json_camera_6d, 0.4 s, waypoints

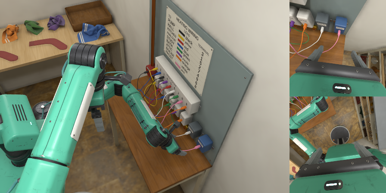R -139 48 734, 0 67 74, 16 73 -66, 110. L 169 242 1192, 57 33 75, 42 67 -61, 95. Base. Camera 2110, -1 -67 -74
{"right": {"position": [-0.139, 0.048, 0.734], "rotation": [0.987, -0.119, 0.104, 0.158, 0.733, -0.662], "gripper": 0.110}, "left": {"position": [0.169, 0.242, 1.192], "rotation": [0.708, -0.664, -0.242, 0.420, 0.670, -0.612], "gripper": 0.095}, "base": [0.000, 0.000, 0.000]}

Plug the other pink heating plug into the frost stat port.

{"right": {"position": [-0.139, 0.048, 0.734], "rotation": [0.987, -0.120, 0.103, 0.158, 0.733, -0.661], "gripper": 0.110}, "left": {"position": [0.091, 0.230, 1.129], "rotation": [0.771, -0.619, -0.151, 0.419, 0.670, -0.613], "gripper": 0.110}, "base": [0.000, 0.000, 0.000]}
